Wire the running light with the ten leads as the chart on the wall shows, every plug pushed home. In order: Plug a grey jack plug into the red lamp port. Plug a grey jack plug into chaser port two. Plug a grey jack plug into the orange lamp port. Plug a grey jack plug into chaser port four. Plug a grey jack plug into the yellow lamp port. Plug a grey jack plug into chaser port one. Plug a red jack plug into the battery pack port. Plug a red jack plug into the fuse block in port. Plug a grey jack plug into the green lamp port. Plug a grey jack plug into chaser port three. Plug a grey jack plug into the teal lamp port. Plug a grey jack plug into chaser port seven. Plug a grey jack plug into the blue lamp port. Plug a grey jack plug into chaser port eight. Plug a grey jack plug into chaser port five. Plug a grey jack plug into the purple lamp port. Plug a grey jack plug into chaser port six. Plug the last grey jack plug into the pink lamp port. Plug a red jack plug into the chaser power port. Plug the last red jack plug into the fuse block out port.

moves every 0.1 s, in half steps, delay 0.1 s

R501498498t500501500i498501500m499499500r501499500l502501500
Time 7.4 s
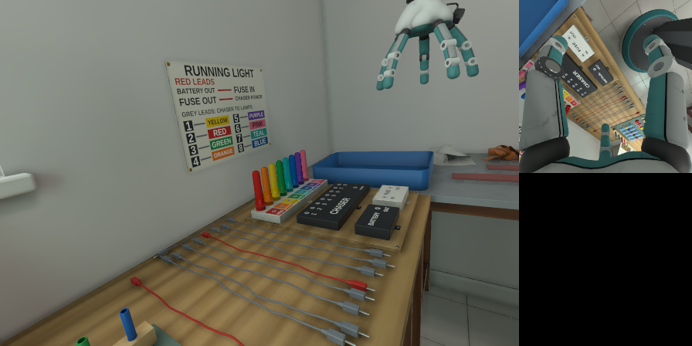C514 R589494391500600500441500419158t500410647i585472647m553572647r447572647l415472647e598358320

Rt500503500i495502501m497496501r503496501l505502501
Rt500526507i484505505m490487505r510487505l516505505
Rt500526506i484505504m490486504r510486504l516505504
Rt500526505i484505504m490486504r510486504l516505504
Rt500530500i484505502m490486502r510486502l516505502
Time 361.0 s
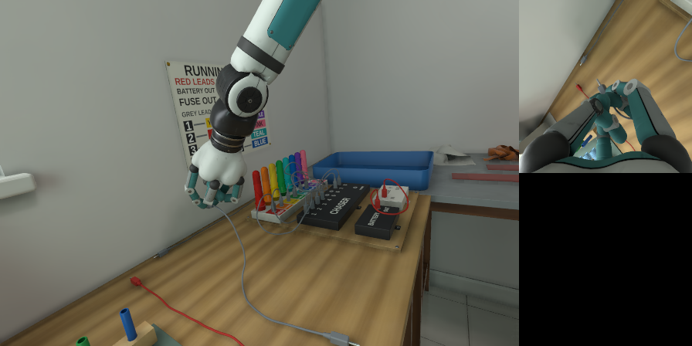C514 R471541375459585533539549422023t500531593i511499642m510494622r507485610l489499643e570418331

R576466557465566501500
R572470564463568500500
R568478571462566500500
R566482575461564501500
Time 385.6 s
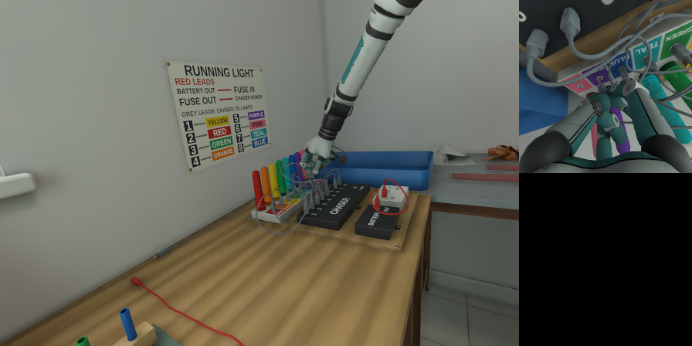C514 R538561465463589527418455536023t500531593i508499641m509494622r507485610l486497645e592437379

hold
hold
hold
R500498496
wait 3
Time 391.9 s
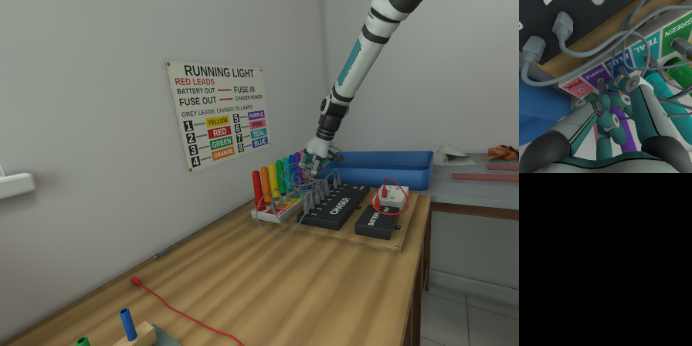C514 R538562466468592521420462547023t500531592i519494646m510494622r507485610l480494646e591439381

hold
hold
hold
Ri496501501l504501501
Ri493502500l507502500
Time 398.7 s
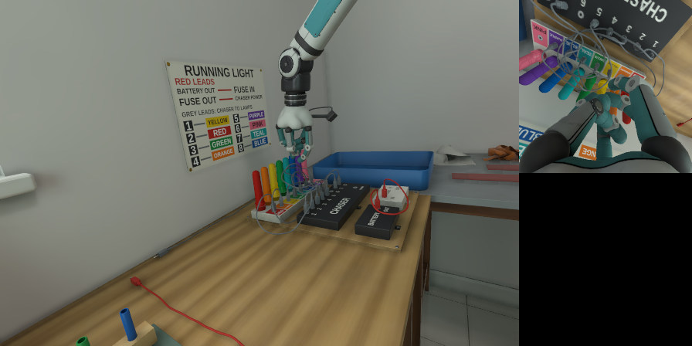C514 R519535427492598517411501455023t500531593i520494647m510494622r507485610l481494646e584419355

R430488423518440485500
R427494426518438485500
R424498431518438487500
R420504434519440490500
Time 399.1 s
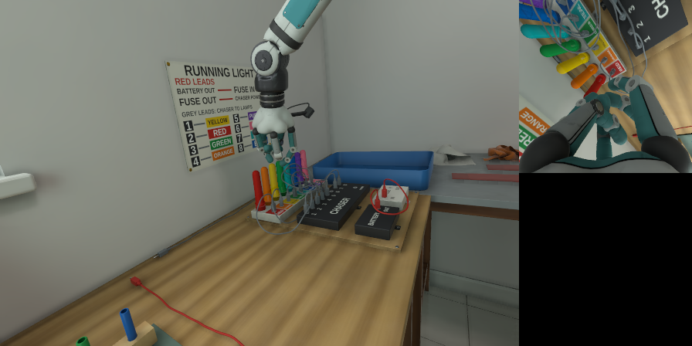C514 R503533411494596527441519421023t500531592i520494647m510494622r507485610l481494646e578417345

R418508437521440491500
R416514441521440491500
R415516447520440493500
R414522453522440494500
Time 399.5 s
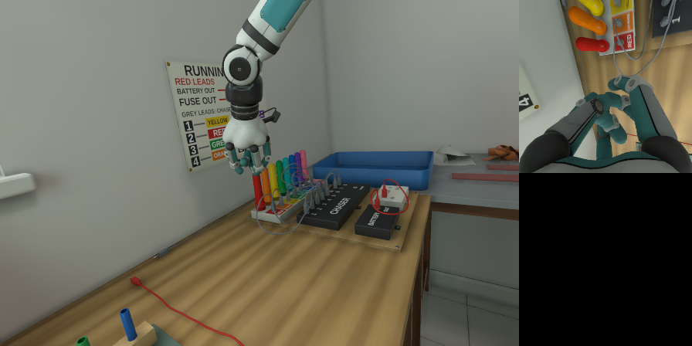C514 R485535398487592537483535408023t500531593i520494647m510494622r507485610l481494646e570420339

R412526457523442496500
R412532461523442496500
R411534467522442498500
R410540474521444500500
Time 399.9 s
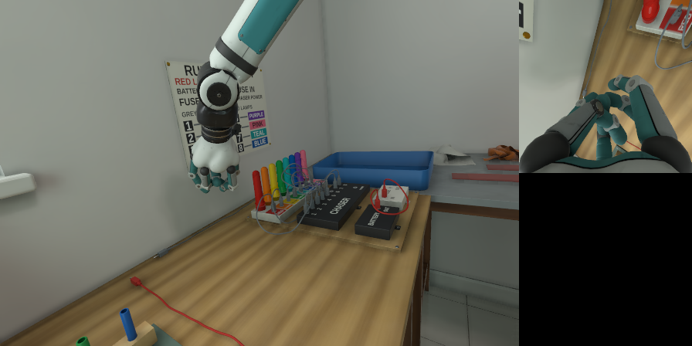C514 R464542389473586543524550417023t500531592i520494647m510494622r507485610l481494646e561426335

R409546478522446501500
R410554485521448503500
R411560492519452503500
R416566504514464503500
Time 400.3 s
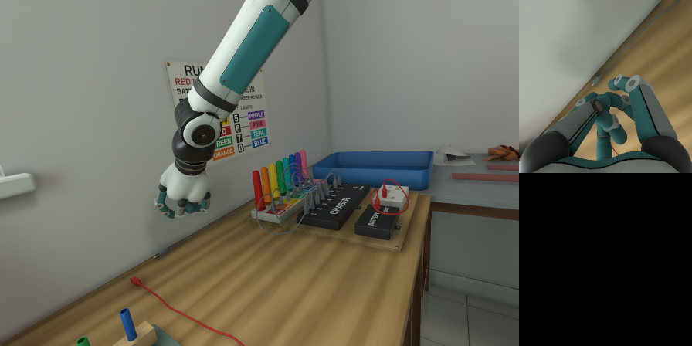C514 R441554384454579541556561444023t500531592i520494647m510494622r507485610l481494646e548443335

R425568512510474503500
R444560515
R464546517
R482526513
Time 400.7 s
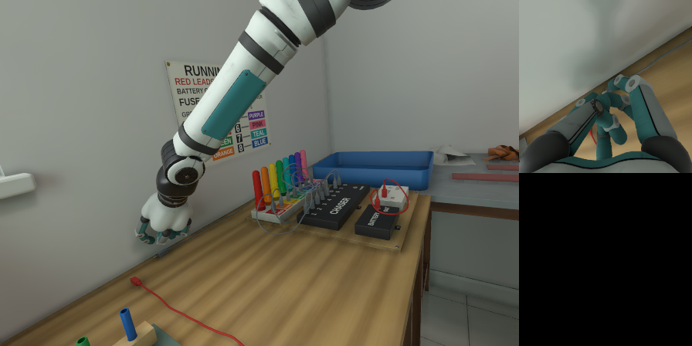C514 R429567386449577539562564454023t500531592i520494647m510494622r507485610l481494646e541458337

R495512509
hold
hold
hold
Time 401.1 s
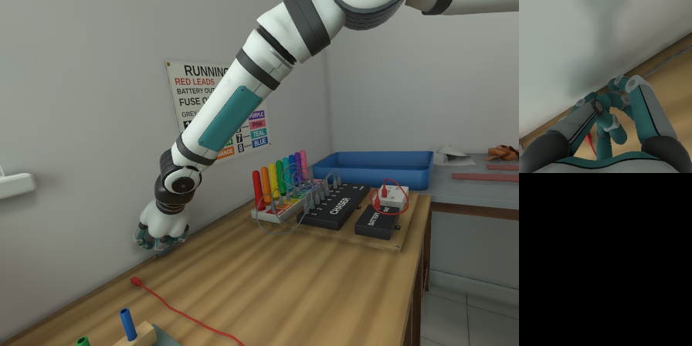C514 R427569387449577539561564454023t500531592i520494647m510494622r507485610l481494646e540464338

R502498501
hold
R501504503499498502500
R498512504
R498518504
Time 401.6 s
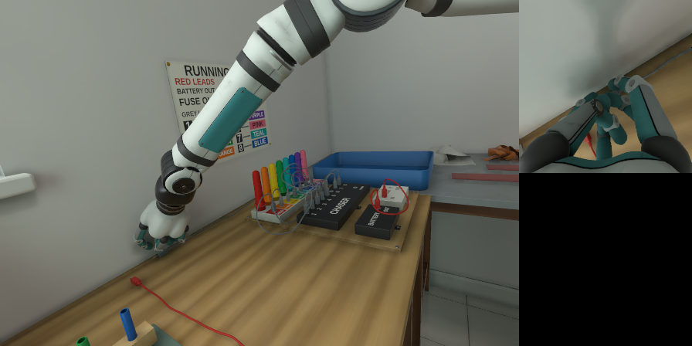C514 R426570388448576538561564454023t500531592i520494647m510494622r507485610l481494646e540464338

R499520502500500500500
R501518503
R502516501
R503510499
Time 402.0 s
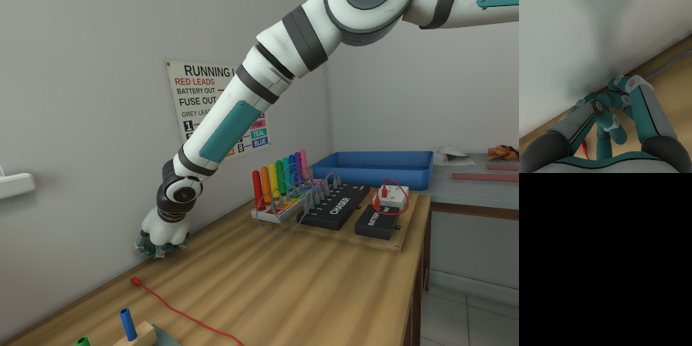C514 R426575388448577538561564454023t500531592i520494647m510494622r507485610l481494646e539468339

R506504497
R511500492
R517498489
R522498485
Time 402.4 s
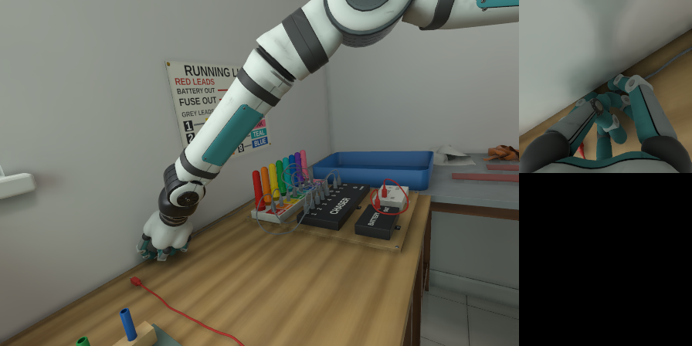C514 R427576387448576538561564454023t500531592i520493647m510494622r507485610l481494646e539469339

R528498481
R536498476
R542498473
R543498471
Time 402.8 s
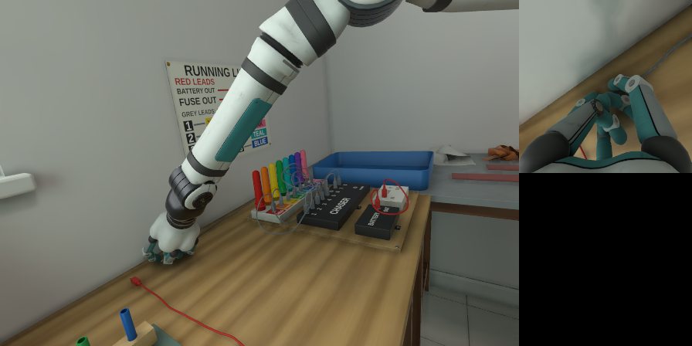C514 R433576383448576538561565454023t500531592i520493647m510494622r507485610l481494646e540463337

R544498469
R544498469
R541498470
R536498476
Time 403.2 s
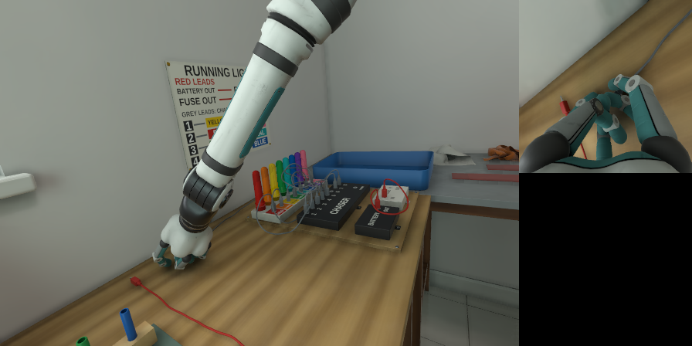C514 R442576375448576538561565454023t500531593i520493647m510494622r507485610l481494646e542453334

R531500481
R523500487
R515496492
R506492497
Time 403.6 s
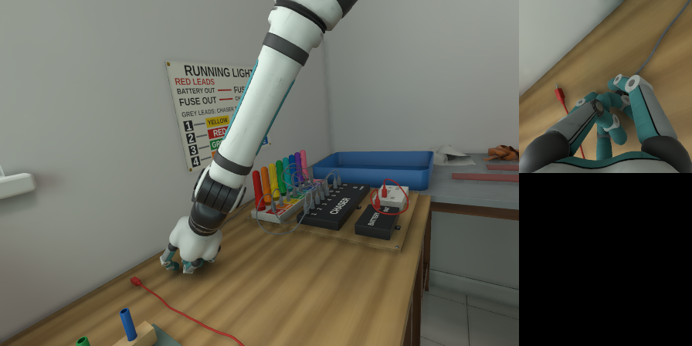C514 R447576372448576538561564454023t500531592i520493647m510494622r507485610l481494646e543450332

R502484501
R501476503
R500468504
R501468503
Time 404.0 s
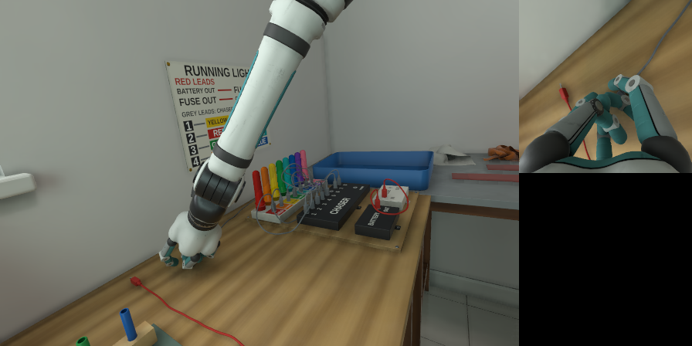C514 R447572372448577538561564454023t500531593i520494647m510494622r507485610l481494646e545447332

R502472501
hold
hold
hold
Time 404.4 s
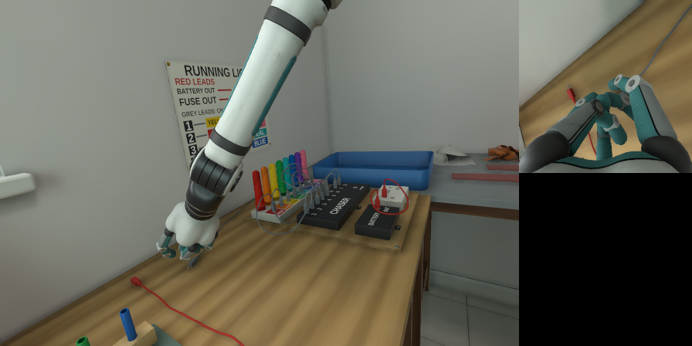C514 R446569372448577538561564454023t500531592i520494647m510494622r507485610l481494646e546445332

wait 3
R504496502
hold
R504496502
hold
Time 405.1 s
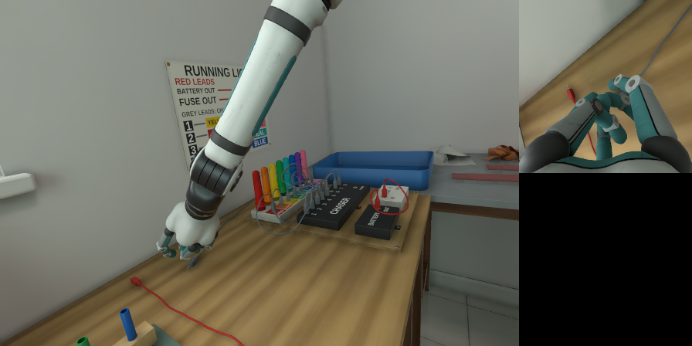C514 R446568373448577538561564454023t500531592i520494647m510494622r507485610l481494646e546445332

hold
hold
R504494500498506504500
R504492500494518506500
R504492500487540511500
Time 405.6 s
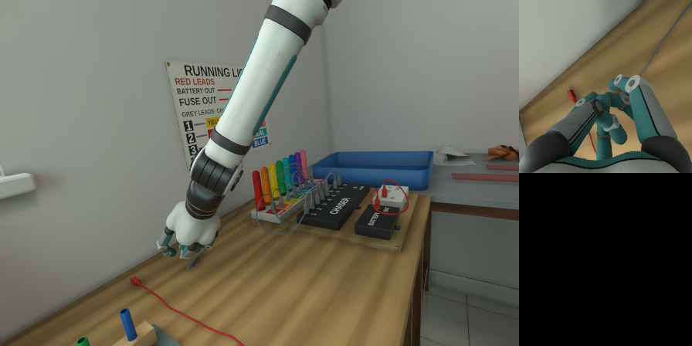C514 R447568373448576539559565451023t500531592i520494647m510494622r507485610l481494646e546445332

R504494502479560518500
R505494503476572523500
R505494503475578525500
R504496502473580524500
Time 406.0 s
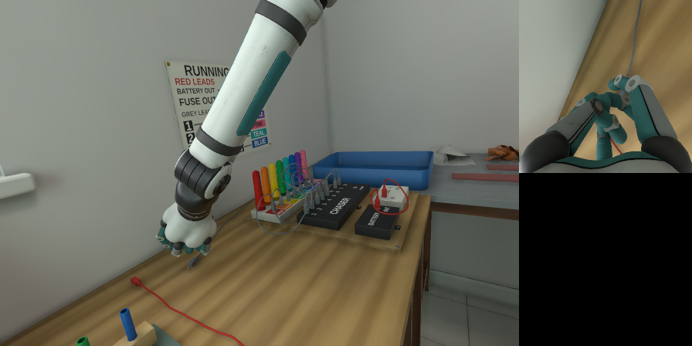C514 R447567374458576549520560423023t500531592i520494647m510494622r507485610l481494646e545446329

R505498503473580524500
R505498503475580525500
R503496504475580525500
R504496505473580524500
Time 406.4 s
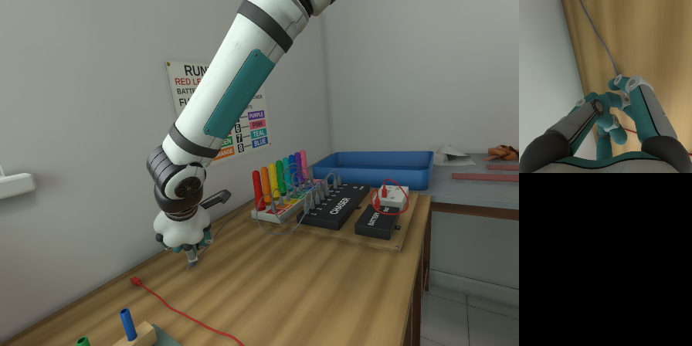C514 R448567374477581554454539421023t500531592i520494647m510494622r507485610l481494646e541452327

R504496505474580522500
R504498505474580522500
R504500505474580522500
R505498507475580521500
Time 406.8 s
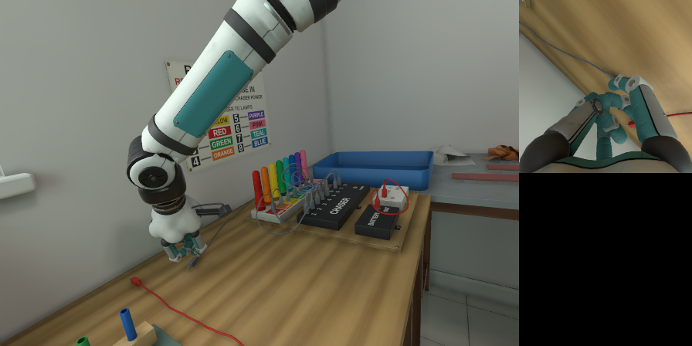C514 R449567375493589546411515458023t500531593i520494647m510494622r507485610l481494646e539458329

R505498507474582518500
R505498507473582517500
R505500507473580517500
R506500510472580514500
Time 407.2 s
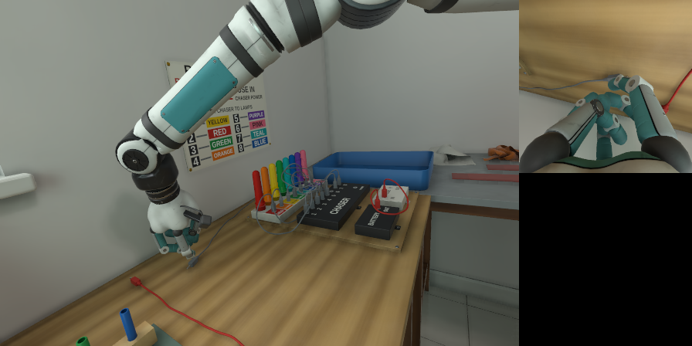C514 R450568376504595531400501509023t500531592i520494647m510494622r507485610l481494646e538464333

R507500508470582513500
R509500509468582512500
R509500509467580510500
R509502509464578508500
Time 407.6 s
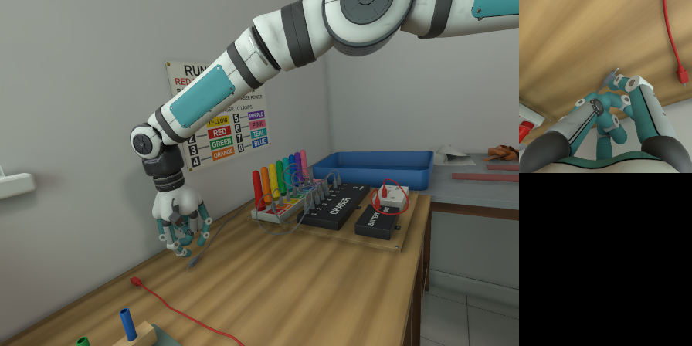C514 R451568377506600506424501565023t500531593i520494647m510494622r507485610l481494646e539472340

R508502507462578507500
R510502507460578506500
R510504507458578502500
R510506510454576500500
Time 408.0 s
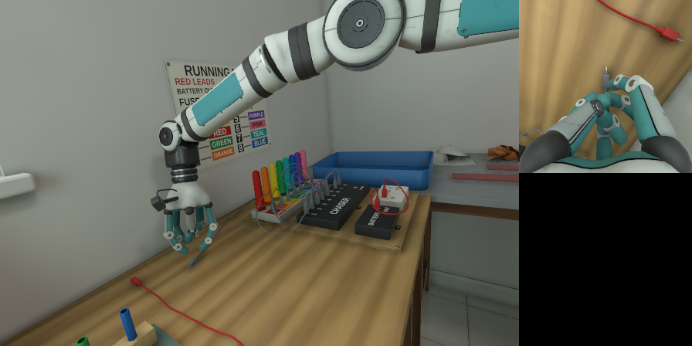C514 R452569377496597477472522593023t500531592i520494647m510494622r507485610l481494646e541476349

R511506508452572501500
R510506507450568500500
R509506505451562498500
R509508505459548500500
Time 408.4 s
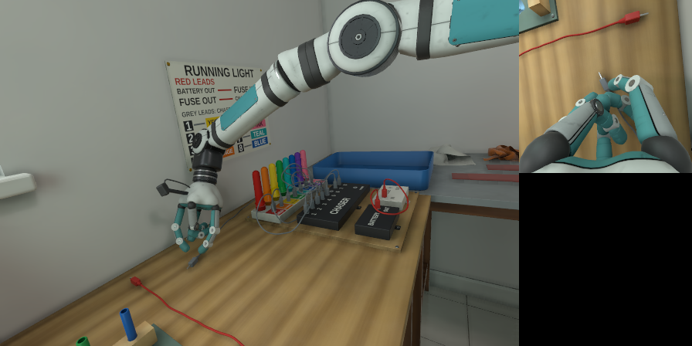C514 R452570378478584450521554582023t500531592i520494647m510494622r507485610l481494646e546478358

R507506504470534502500
R506504501482518499500
R505502498491506500500
R503500499
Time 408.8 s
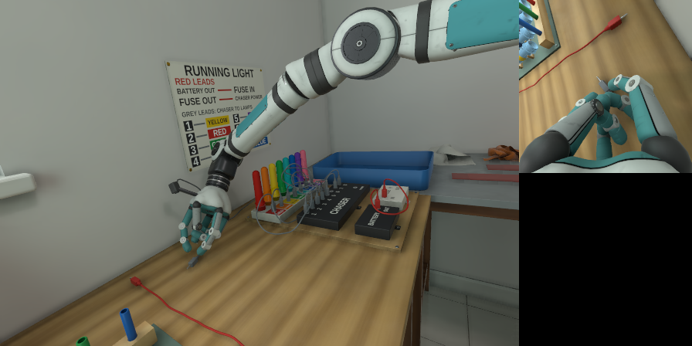C514 R453572378466573441537568563023t500531592i520494647m510494622r507485610l481494646e549479363

hold
hold
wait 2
R502504496
R500512496502498501500
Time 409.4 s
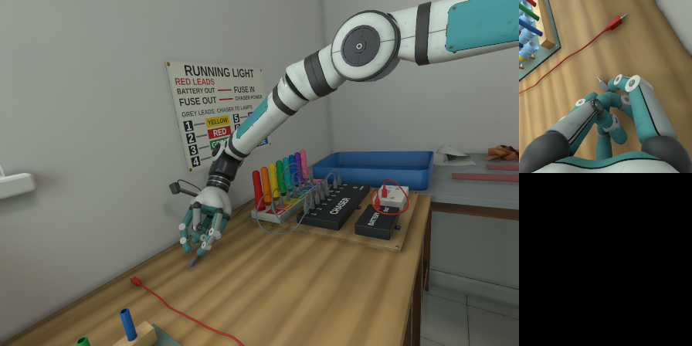C514 R453572378466573441537569563023t500531593i520494647m510494622r507485610l481494646e549480363

R499518493
R498518492502496501500
R499514493
R500506496
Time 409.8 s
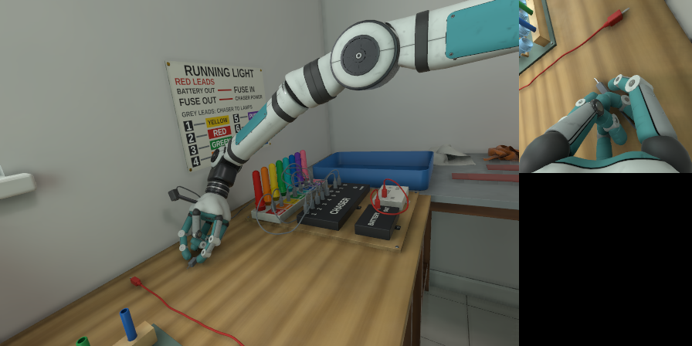C514 R452576377467573441535568565023t500531592i520494647m510494622r507485610l481494646e548484363

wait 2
Rl499500501
Ri499501500
hold
Rl498501501
Ri499501499
Rl498502501
R504498500
Rl498502500
R503498499i501500500l497503500
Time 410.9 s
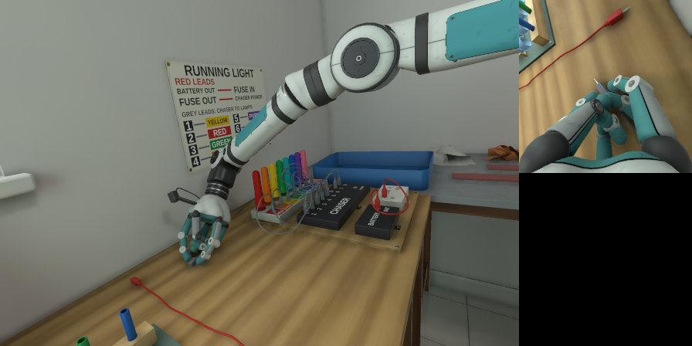C514 R452576377467573441535568565023t500531592i518494646m510494622r507485610l481493647e548485363

Rl497503499
Ri501499501
hold
Rl499502501
R503496499l500501502
Rl503501501
R503496499l503500501
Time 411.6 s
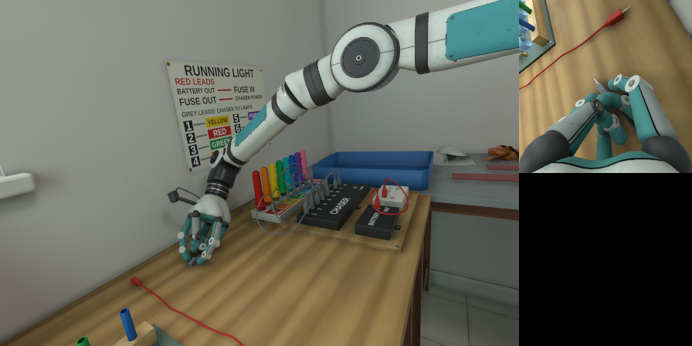C514 R452576376467573441535568565023t500531592i519494647m510494622r507485610l480495647e548484363

Rl503499500
Rl502498500
Rl500498499
Rl499500500
Rl498501500
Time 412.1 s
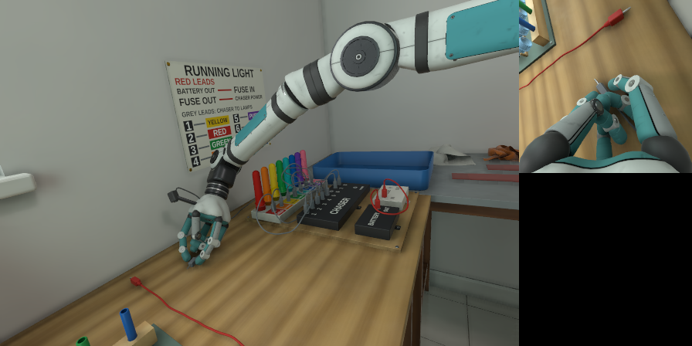C514 R452576376467573441535568565023t500531593i519494647m510494622r507485610l482493647e548484363

Ri493502500l506503500
Ri487505493l513505493
Ri486505492l514505492
Ri487505492l513505492
Ri486502491l513503491
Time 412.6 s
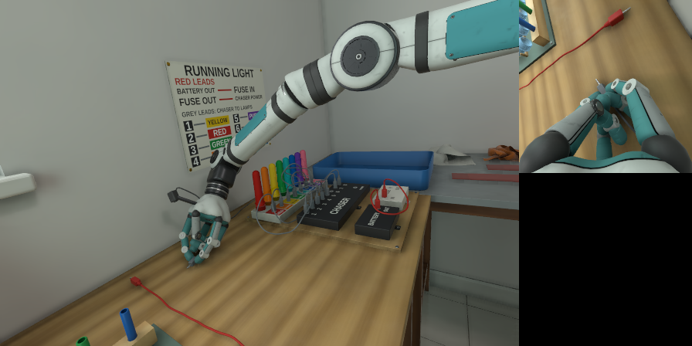C514 R452576376467573441535568565023t500531592i512498644m510494622r507485610l489498644e548484363

Ri486500491l514502491
hold
hold
hold
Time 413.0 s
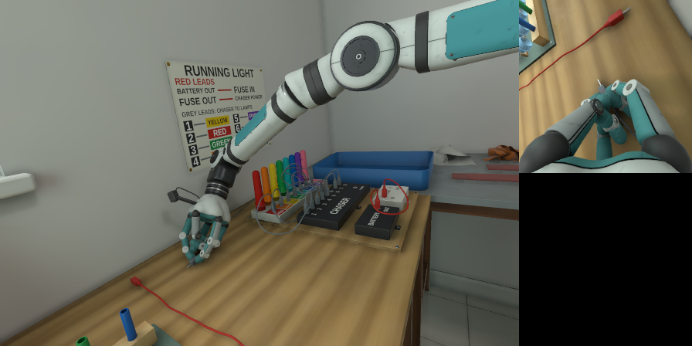C514 R452576376467573441535568565023t500531593i511499643m510494622r507485610l489498644e548484363

hold
R498492495500502500500
R492482486503506499500
R480466471504510500500
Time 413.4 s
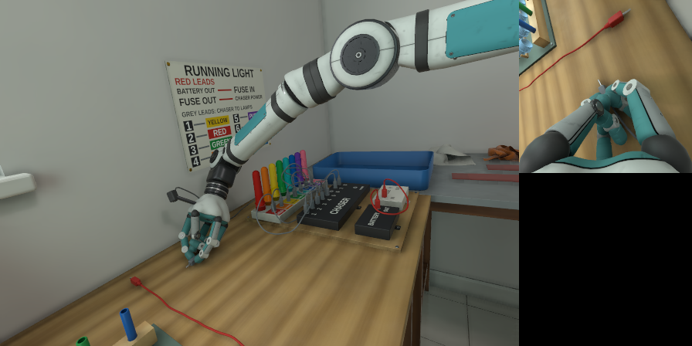C514 R451575375466574442536567564023t500531592i511499643m510494622r507485610l489498644e548481362

R470454454505514498500
R467444443506518497500
R472438439507520499500
R481434439507520499500
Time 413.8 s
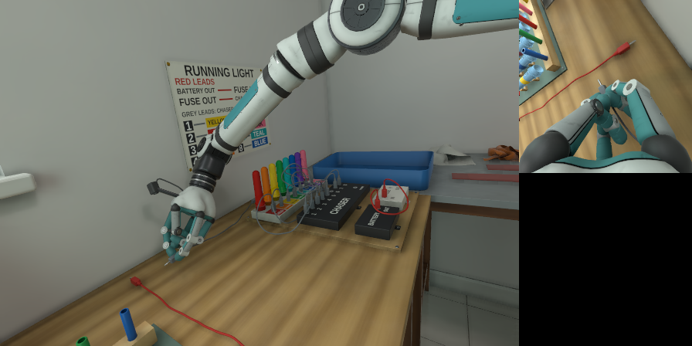C514 R444564364460577450545564562023t500531592i511499643m510494622r507485610l489498644e546464354

R490432440505522498500
R500428441504522497500
R514428441503520499500
R523428444503520499500
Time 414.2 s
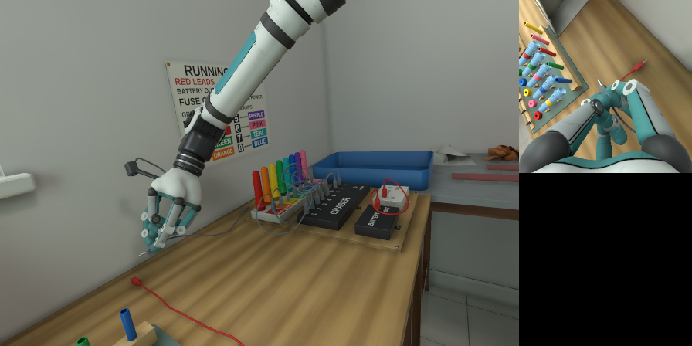C514 R442552353455579458554562557023t500531592i511499643m510494622r507485610l489498644e549449346

R533428447501520498500
R540430451500518500500
R548432453500516500500
R553434456498516499500
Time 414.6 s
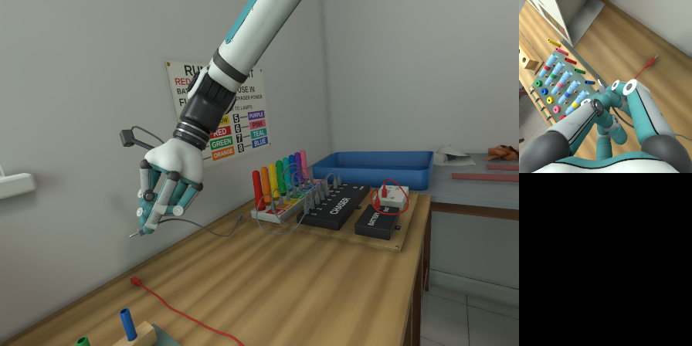C514 R449537342449579466562561549023t500531592i511499642m510494622r507485610l489498644e558430336

R555436457496514498500
R557438458496512498500
R558440456496512498500
R561440456496510498500
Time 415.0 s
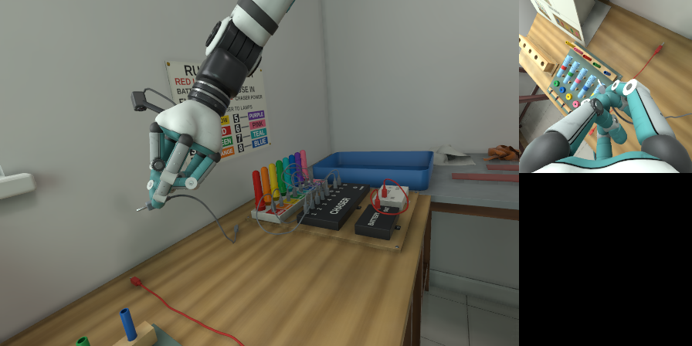C514 R462522332446579471568562540023t500531592i511499642m510494622r507485610l489498644e576412326

R561442456496510498500
R558446456
R555454457498504499500
R546464466
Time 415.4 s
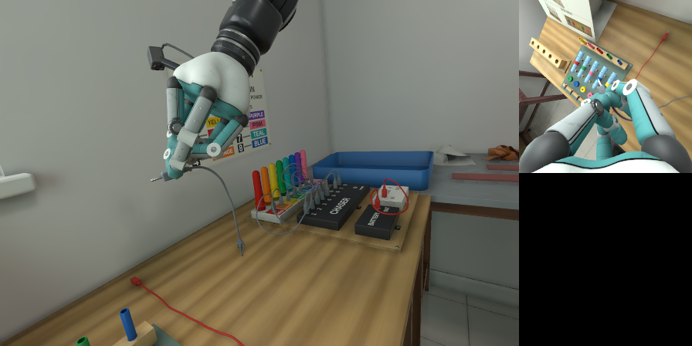C514 R474511322444579473570562535023t500531592i511499642m510494622r507485610l489498644e591404320

R536474476
R521484486
R511492492
hold
